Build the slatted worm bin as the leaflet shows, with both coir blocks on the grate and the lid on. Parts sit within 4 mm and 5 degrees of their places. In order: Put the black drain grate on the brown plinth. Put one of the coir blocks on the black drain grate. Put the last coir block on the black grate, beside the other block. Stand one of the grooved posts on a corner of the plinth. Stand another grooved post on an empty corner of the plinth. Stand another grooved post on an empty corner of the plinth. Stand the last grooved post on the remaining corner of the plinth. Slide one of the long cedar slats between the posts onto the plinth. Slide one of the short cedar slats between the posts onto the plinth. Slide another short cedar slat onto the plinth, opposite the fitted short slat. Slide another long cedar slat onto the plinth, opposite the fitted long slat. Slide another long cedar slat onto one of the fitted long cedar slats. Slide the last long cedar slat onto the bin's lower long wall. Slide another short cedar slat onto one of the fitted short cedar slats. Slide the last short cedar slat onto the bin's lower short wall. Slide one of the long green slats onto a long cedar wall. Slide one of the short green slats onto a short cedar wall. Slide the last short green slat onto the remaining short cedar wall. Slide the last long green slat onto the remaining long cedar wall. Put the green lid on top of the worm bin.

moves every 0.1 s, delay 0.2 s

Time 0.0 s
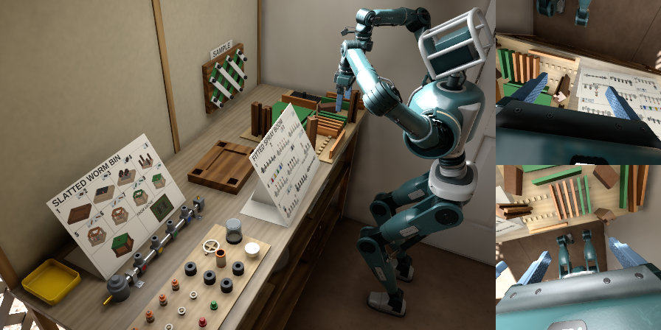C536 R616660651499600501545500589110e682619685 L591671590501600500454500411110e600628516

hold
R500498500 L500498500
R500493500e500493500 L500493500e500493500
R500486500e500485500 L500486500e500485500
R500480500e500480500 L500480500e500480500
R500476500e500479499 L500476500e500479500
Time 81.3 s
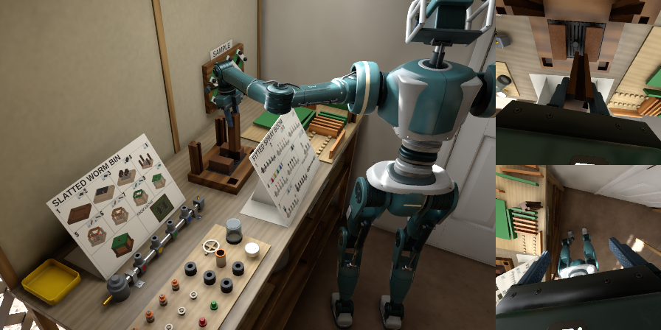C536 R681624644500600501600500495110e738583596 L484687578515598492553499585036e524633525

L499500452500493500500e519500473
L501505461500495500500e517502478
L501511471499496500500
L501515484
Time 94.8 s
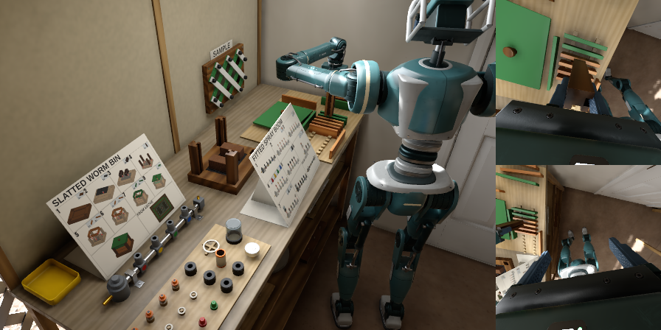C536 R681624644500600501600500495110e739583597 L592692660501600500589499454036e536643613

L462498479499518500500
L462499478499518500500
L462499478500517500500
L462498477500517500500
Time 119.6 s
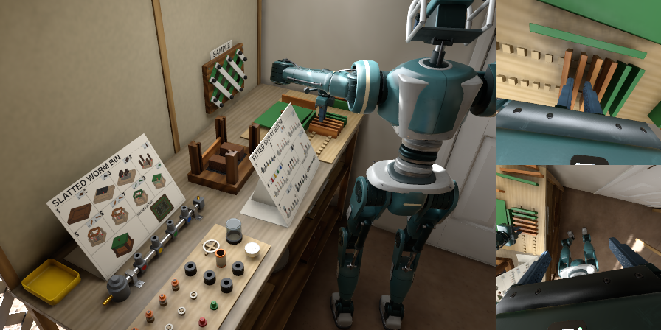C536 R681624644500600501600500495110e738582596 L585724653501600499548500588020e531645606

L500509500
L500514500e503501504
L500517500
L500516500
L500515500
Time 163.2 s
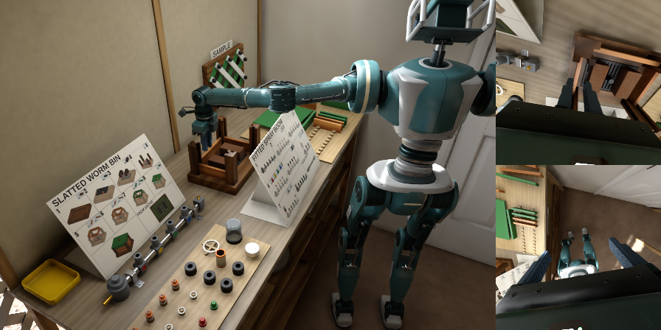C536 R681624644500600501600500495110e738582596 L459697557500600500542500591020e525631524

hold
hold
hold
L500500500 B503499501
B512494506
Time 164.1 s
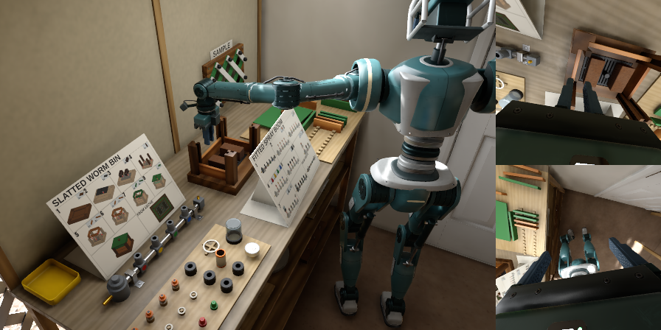C536 R682624651500600501600500497110e740582603 L463693559500600500540500592020e529628526

B526489512
hold
hold
hold
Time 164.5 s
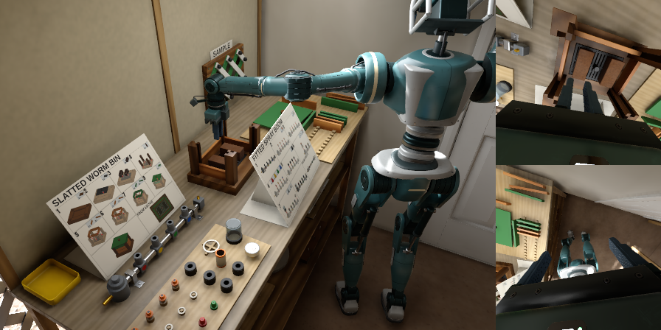C536 R685625668500600500600500501110e745582623 L470693566500600500536500593020e538628536

hold
hold
hold
hold
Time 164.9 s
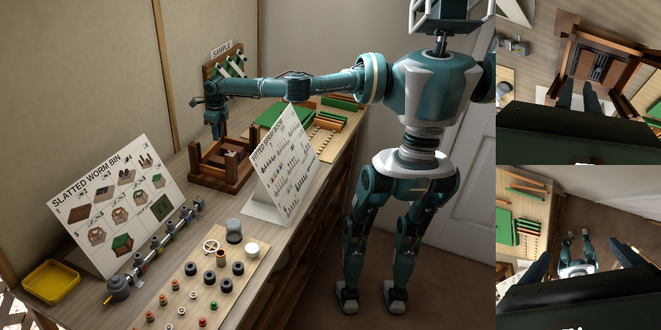C536 R684624666500600501600500501110e745582623 L469693564500600500536500593020e538628535

hold
hold
hold
hold
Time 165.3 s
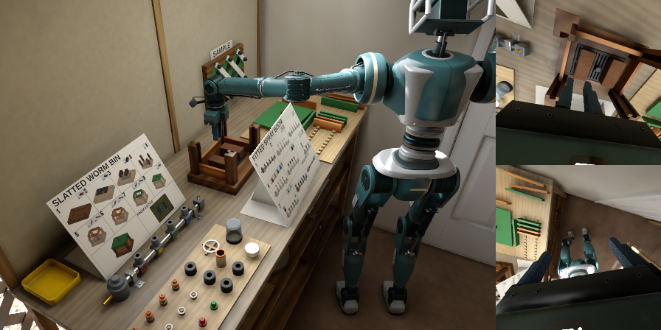C536 R684624666500600501600500501110e745582623 L469693564500600500536500593020e538628536

hold
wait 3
L500494500
L501488501
L503487503500502500500
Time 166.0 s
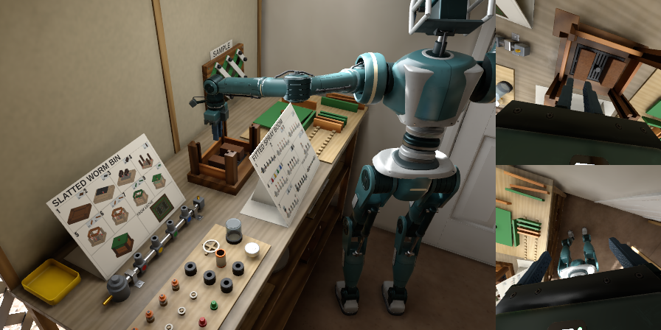C536 R684624666500600501600500501110e745582623 L469693565500600500536500593020e538628536

L505490507500505500500
L510495515500510500500
L516500522500514500500
L519503526500516500500
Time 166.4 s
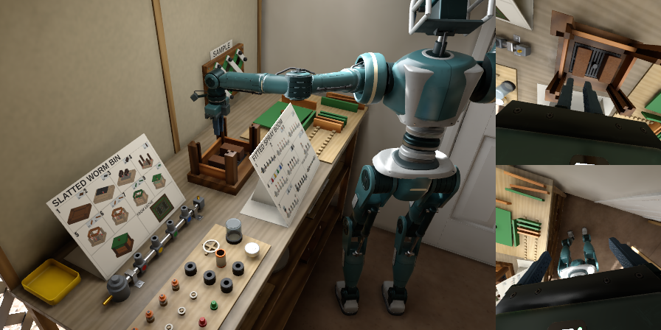C536 R684624666500600501600500501110e745582623 L471688567500600500541500591020e539626535

L520505528500517500500
L520506529500518500500e499504500
L520506528501518499500
L520505528501517499500
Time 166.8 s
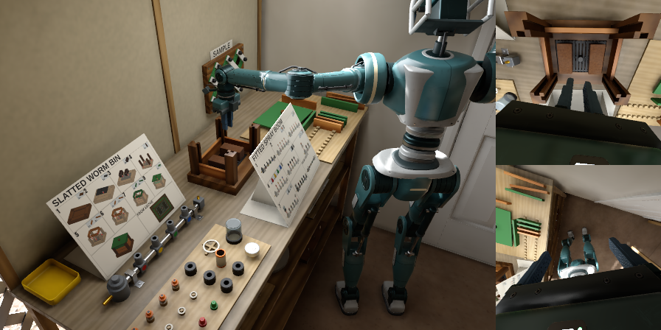C536 R684624666500600501600500501110e745582623 L479689578499600499562501578020e539624534

L520505528500518500500
L521506529500518500500
L520506528500517500500
L520506528500518500500
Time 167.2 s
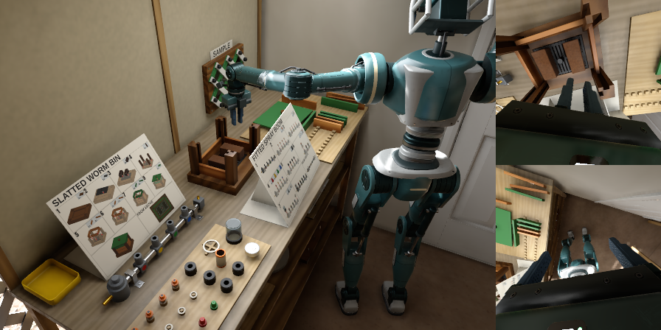C536 R684624666500600501600500501110e745582623 L488692591500600500581500558020e538625535

L520505528500518499500e493507510
L520505528500517499500e493506511
L520506529501517500500e493504512
L520506529500518500500e492503515
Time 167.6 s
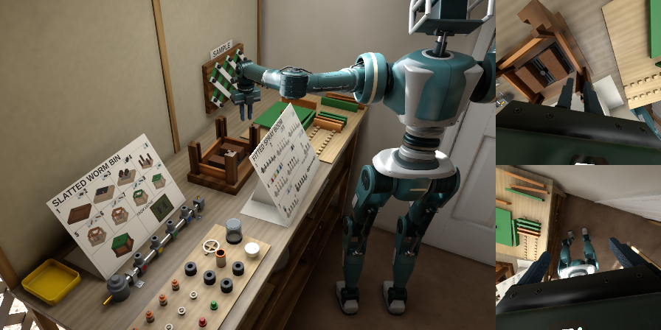C536 R684624666500600501600500501110e745582623 L497694603500600500594500535020e536627539

L520505529500518500500e492506515
L520506528500518500500e492505517
L520506528500517500500e492506518
L520505528500517499500e492506520
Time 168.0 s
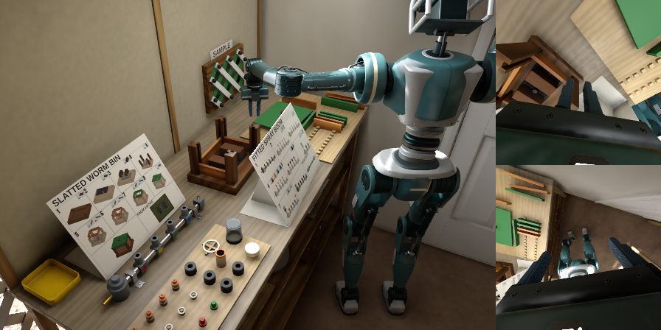C536 R684624666500600501600500501110e745582623 L506697616500600500600500508020e532629546

L520505528500518499500
L520506528500518500500
L521506528501518500500
L520505529501518500500
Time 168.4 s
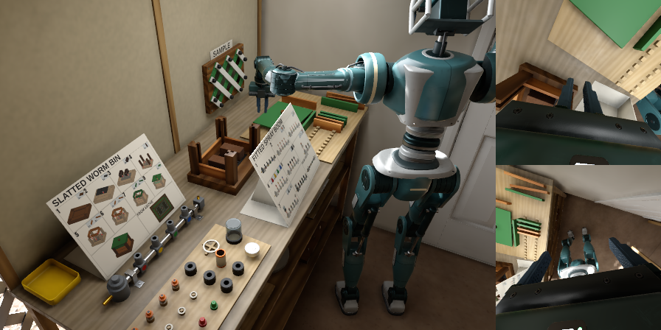C536 R684624666500600501600500501110e745582623 L515699628500600500598500481020e529631554

L520505529500517500500
L520506528500517500500
L520506528500518500500
L520506528500518500500
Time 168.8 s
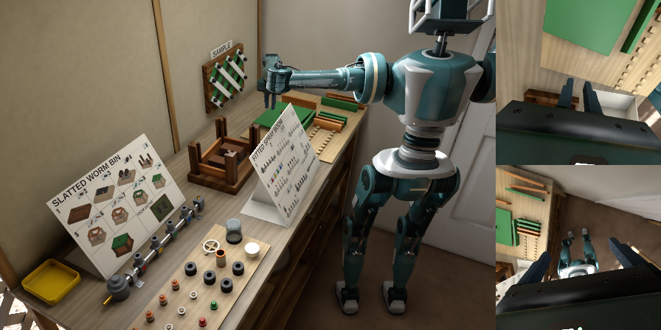C536 R684624666500600501600500501110e745582623 L523702641500600500590500455020e526634565

L520506528500517500500
L520505528501517500500
L520505529501518500500
L520505528500518500500
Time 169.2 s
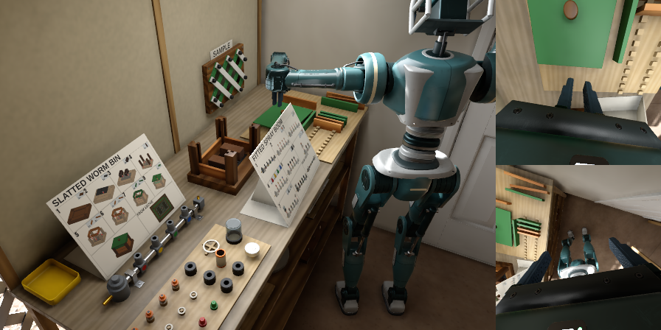C536 R684624666500600501600500501110e745582623 L532704653500600500574500433020e525638578

L520506528500518500500
L520506529500518500500
L521505529500518500500
L521505528500517500500
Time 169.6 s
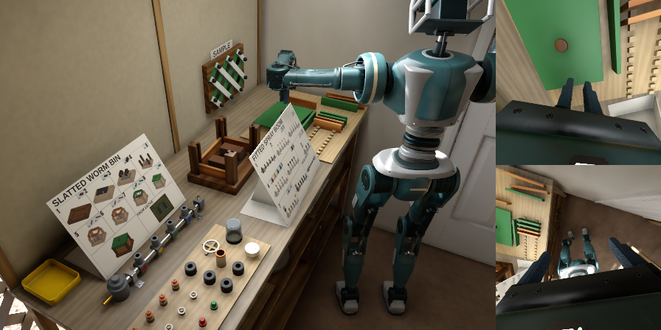C536 R684624666500600501600500501110e745582623 L541707666500600500553500415020e526643590

L520505528501517500500e510506528
L520506528501518500500e512504530
L520506528500518500500
L520505528500517500500
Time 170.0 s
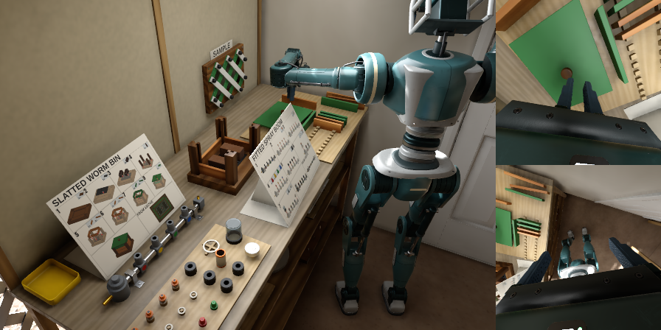C536 R684624666500600501600500501110e745582623 L550709678501600500529500404020e530647604

L520505528500518500500
L520506528501518500500
L520506528501517500500
L520505528500517500500
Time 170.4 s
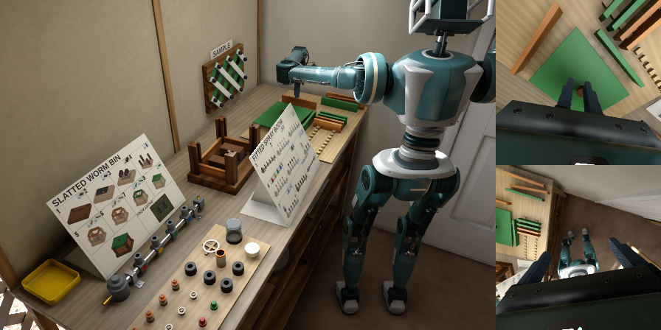C536 R684624666500600501600500501110e745582623 L558711691501600500501500400020e537649617

L520505528500518500500
L520505528501518500500
L520506528501517500500
L518508524500515501500
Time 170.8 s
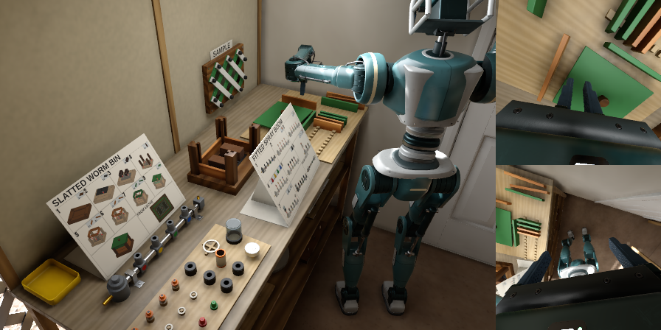C536 R684624666500600501600500501110e745582623 L567714703501600500475500403020e546652629

L515510520500513501500
L509511513501508500500
L504511506501504500500
L501510502500501500500
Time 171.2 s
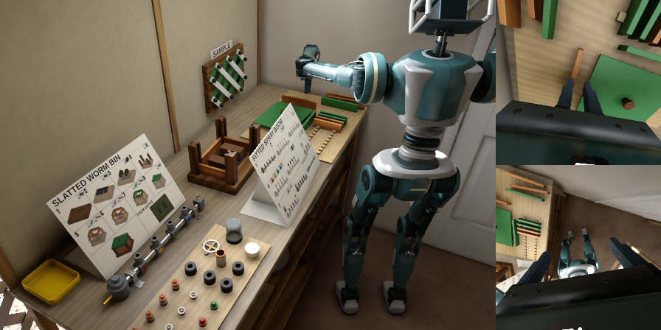C536 R684624666500600501600500501110e745582623 L574718713501600500455500411020e558653639

L501510501
L500509500
L500508500
L500505500
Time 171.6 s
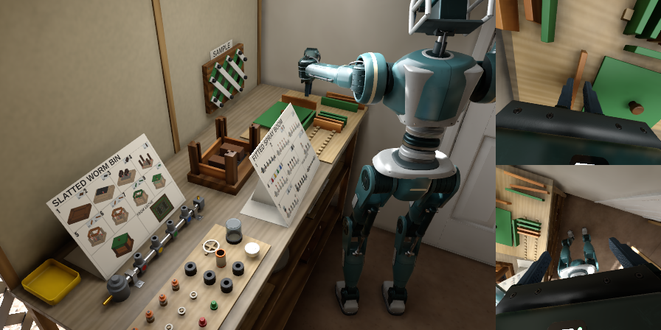C536 R684624666500600501600500501110e745582623 L575722714501600500453500412020e562655641

L500503500
hold
hold
hold
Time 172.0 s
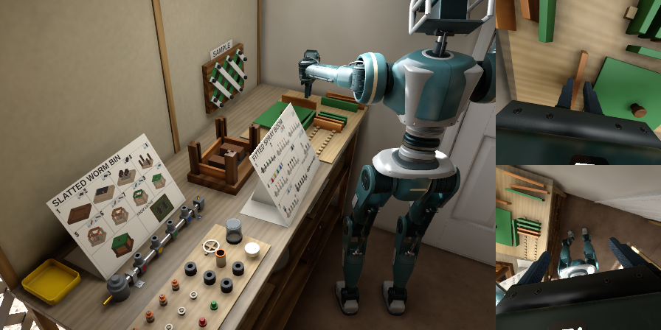C536 R684624666500600501600500501110e745582623 L575724714501600500453501412020e562656641

L501504499500501500500
L501508499
L501514499
L500517500
L500517500
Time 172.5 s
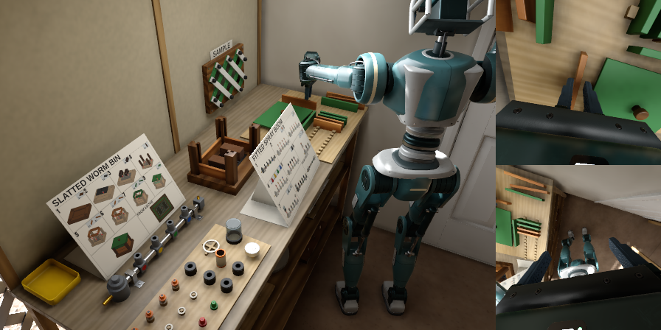C536 R684624666500600501600500501110e745582623 L575727714501600500452501412020e562657641

L500515500
L500511500
L500506500
hold
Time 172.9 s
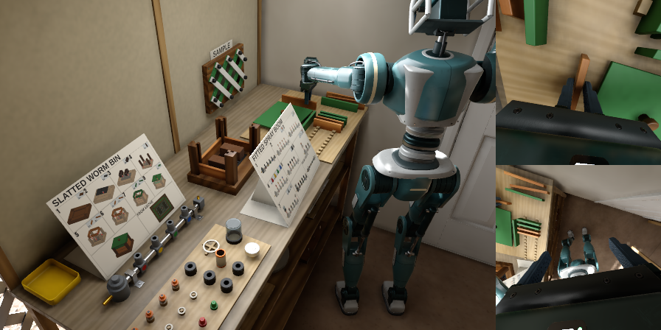C536 R684624666500600501600500501110e745582623 L575734714501600500452500412020e565660642

L500501500
L500500500500500500480
L500500500
hold
hold
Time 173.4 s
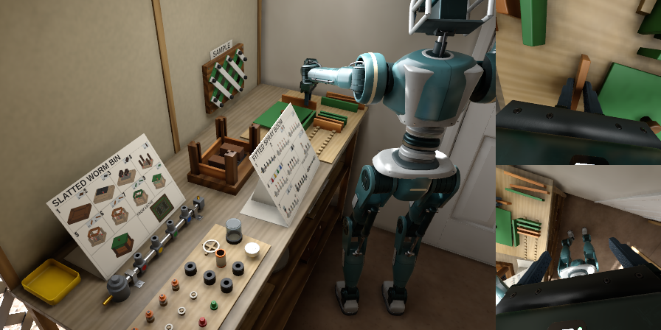C536 R684624666500600501600500501110e745582623 L575735714501600500452501412019e565661642

hold
hold
L500491500
L499483498
L497480494500498500500
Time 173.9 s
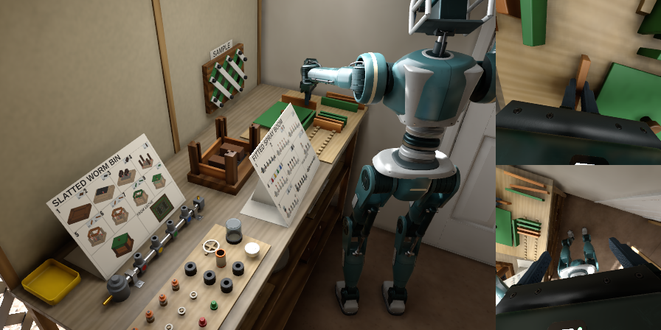C536 R684624666500600501600500501110e745582623 L575735714501600500452501412011e565661642

L493480489500496500500
L486480477500491500500
L479481465500487499500
L475481459500485499500
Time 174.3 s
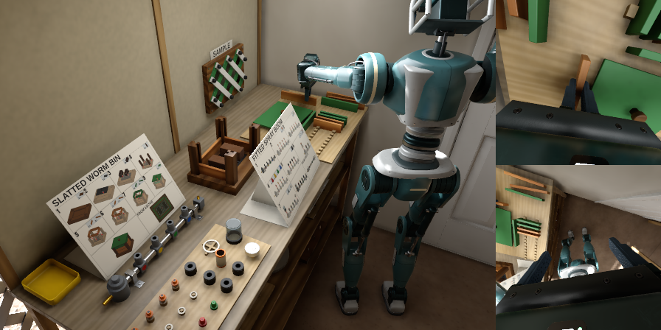C536 R684624666500600501600500501110e745582623 L574727711501600500455501411011e559658639

L474482457499485500500
L475483457499485500500
L475483457499484500500
L475483458499484499500
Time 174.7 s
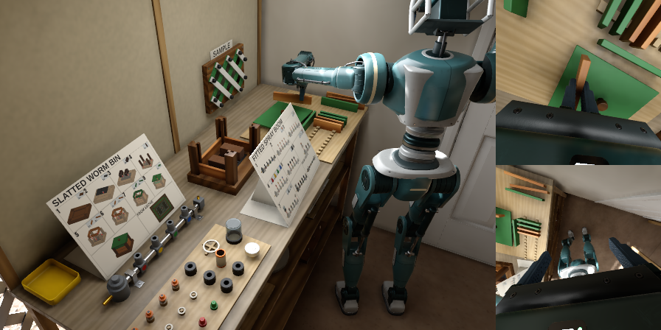C536 R684624666500600501600500501110e745582623 L564718695501600501475501403011e542653623

L475483458499485499500
L475483458500485500500
L475483457500484500500
L475483457499485500500
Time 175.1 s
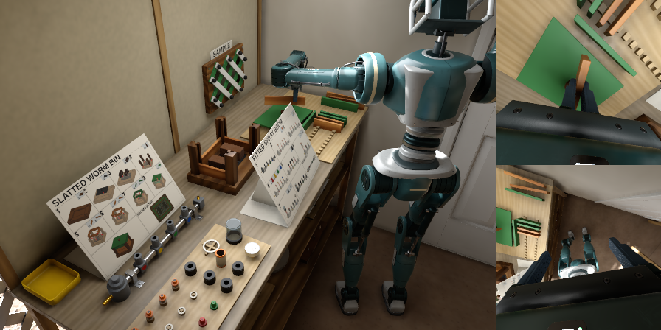C536 R684624666500600501600500501110e745582623 L553711676501600501498501400011e530648604

L474483457499485500500
L475483458499485500500
L475482458500484500500
L475482459500485500500
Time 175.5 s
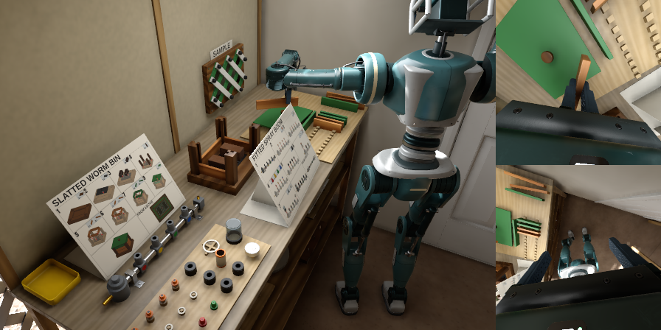C536 R684624666500600501600500501110e745582623 L542703657500600501521501402011e525641584

L475483458499485500500e505489455
L475483457499485499500
L475483457500485499500
L474484457500485500500
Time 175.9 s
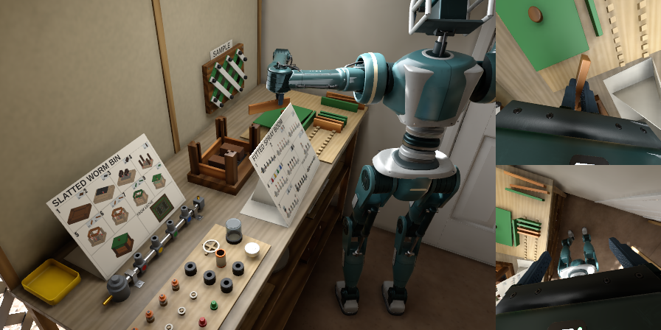C536 R684624666500600501600500501110e745582623 L531696639500600501543501410011e526634564

L475486458499484501500
L474489457499484500500e516495466
L474491457500484500500
L474491455500484500500
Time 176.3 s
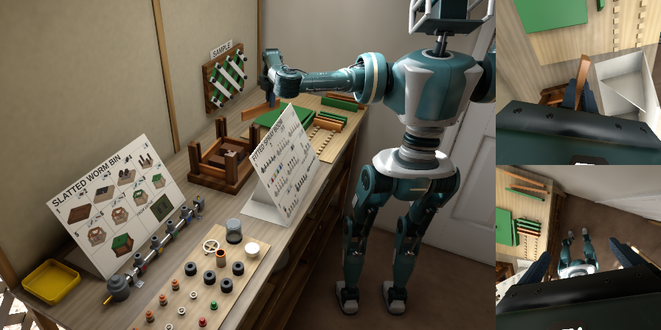C536 R684624666500600501600500501110e745582623 L521689620500600501563500423011e532629545

L474492456499484500500
L473492456499484500500e517497477
L474493457499485500500e516501479
L479497464500487500500e512499486
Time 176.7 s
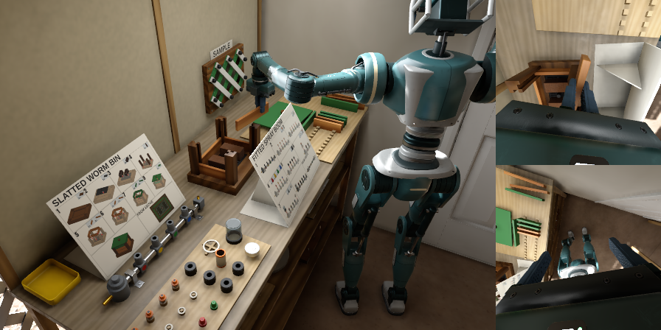C536 R684624666500600501600500501110e745582623 L509685600501600501580500440011e541627532

L484502473500490501500e509499490
L491506484499494501500
L496507493
L498508499
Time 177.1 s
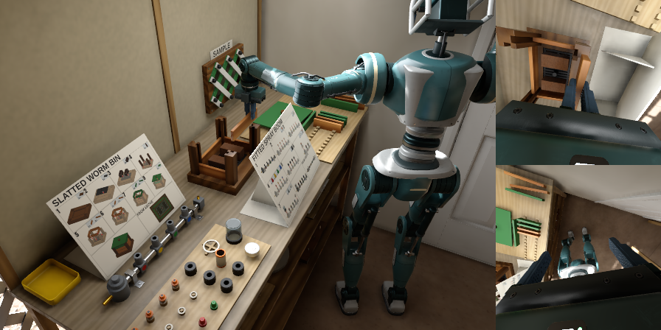C536 R684624666500600501600500501110e745582623 L500683585500600501590500457011e546627525

L499509500500500500500
L500509500
L500508500
L501505500
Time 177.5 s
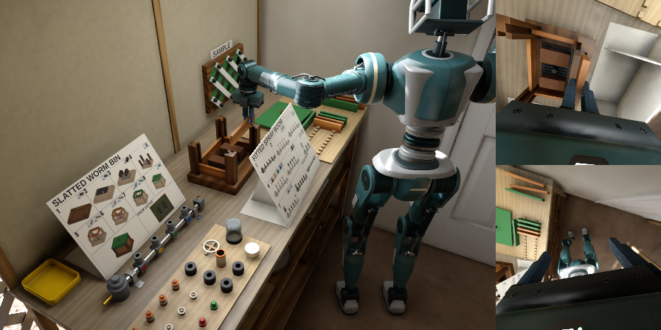C536 R684624666500600501600500501110e745582623 L499687583500600500591500459011e546627525

L501502500
L500501500
hold
hold
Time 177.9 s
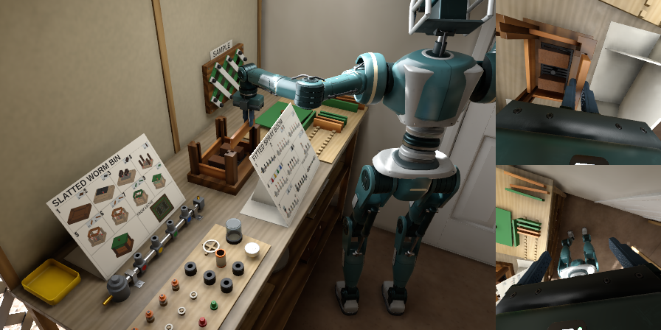C536 R684624666500600501600500501110e745582623 L499689583500600501591500459011e546628525

hold
L500505500
L500509499
L500509499
L500508500
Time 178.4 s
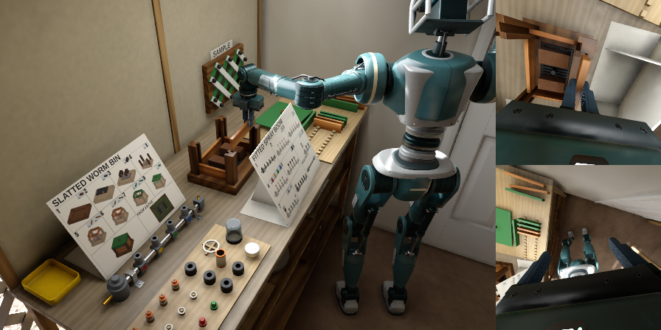C536 R684624666500600501600500501110e745582623 L499690583500600501591500459011e546628525

L500510500
L500513500
L500518500e498507501
L500524500e497509502
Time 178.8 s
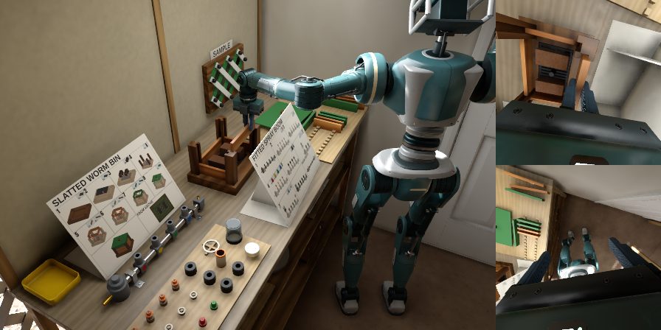C536 R684624666500600501600500501110e745582623 L499695582500600501591500459011e546629525

L500531500e496509503
L500536500e495511504
L500538500e494510506
L500537500e494512506
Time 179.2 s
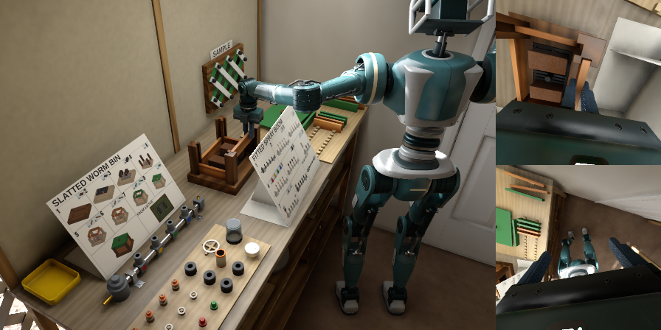C536 R684624666500600501600500501110e745582623 L499705582500600501591500459011e545632526

L500532500
L500525500
L500516499
L500509500
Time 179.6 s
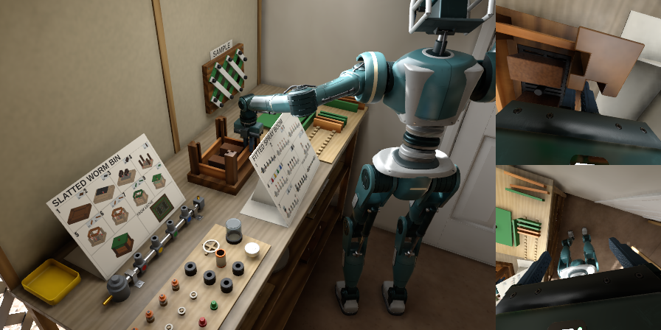C536 R684624666500600501600500501110e745581623 L499721583501600501591500459011e542637528

L500506500
L500504500
hold
L500501500
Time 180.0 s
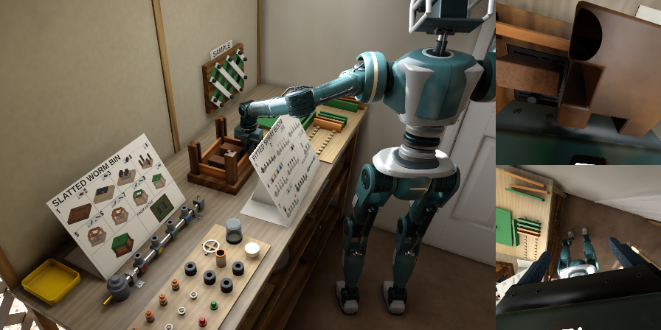C536 R684624666500600501600500501110e745581623 L499727583500600501591500459011e541638530

hold
hold
L500501500500500500510
L500501500500500500509
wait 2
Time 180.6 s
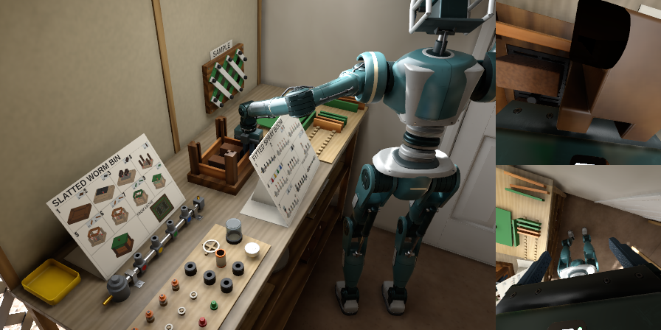C536 R684624666500600501600500501110e745581623 L499727582500600501591500459019e541638530

L500494500
L500484500
L501471501e506492493
L503458502500501500500e508488491
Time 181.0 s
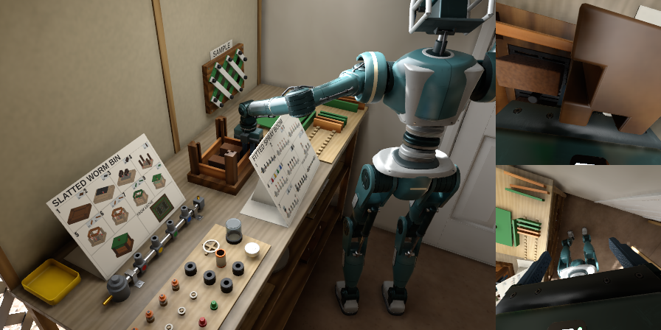C536 R684624666500600501600500501110e745581623 L499725583500600501591500459020e541638530

L505451505500502500500e507486493
L506450508500502500500e506488494
L510458513500503500500
L514467517500505499500
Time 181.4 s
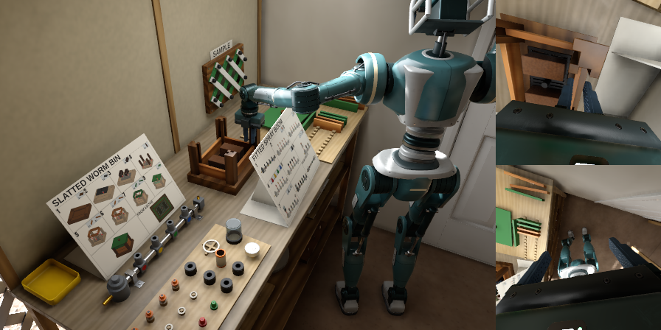C536 R684624666500600501600500501110e745582623 L500707584500600501591501458020e544633526

L520477525500508499500
L527485533500510500500
L532491538500511500500e488500516
L533495539500512500500e485505520
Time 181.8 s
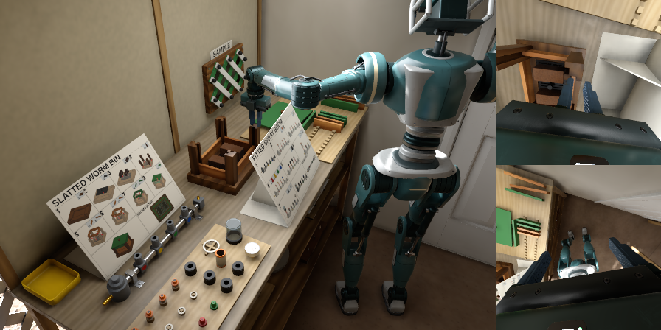C536 R684624666500600501600500501110e745582623 L507694593500600501586500449020e544629527

L534497539500512500500
L535499540500512499500
L535500539500512499500
L536501539500512500500
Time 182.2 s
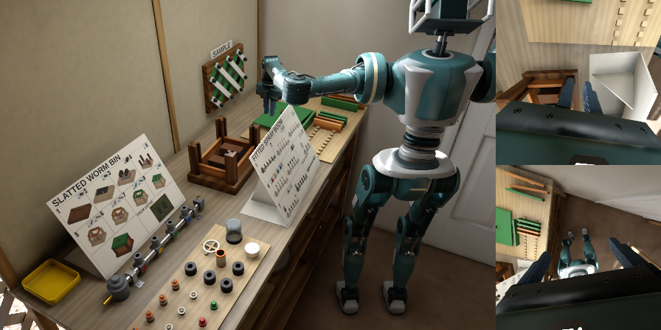C536 R684624666500600501600500501110e745582623 L522692610500600500576500435020e538630535

L536503538500512500500
L536505537500512500500
L536507537500512500500
L537508538501512499500
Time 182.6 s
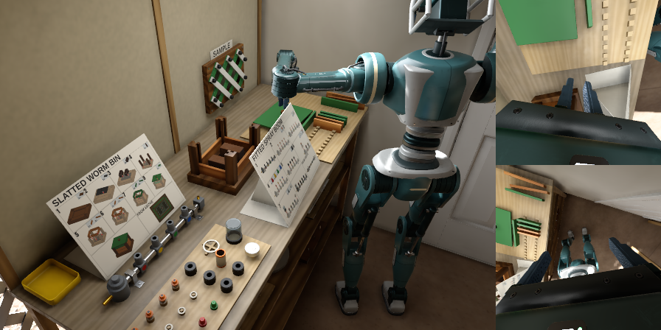C536 R684624666500600501600500501110e745582623 L538692627500600500562500422020e530631551

L537509537501512499500
L537510536500512500500
L537510535500512500500
L538509536501512500500
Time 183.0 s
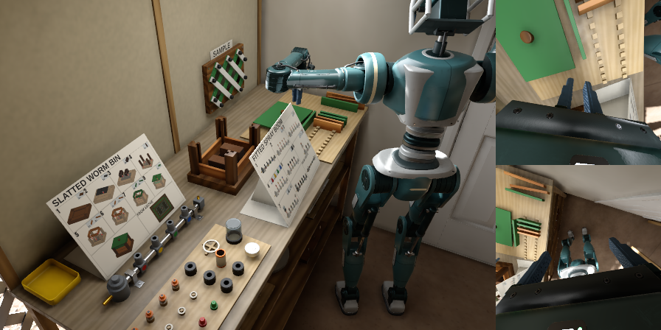C536 R684624666500600501600500501110e745582623 L554696644501600500547500412020e525636572

L539509535501512500500
L539510534500512500500e513511551
L539510534500512500500
L540509535501512500500
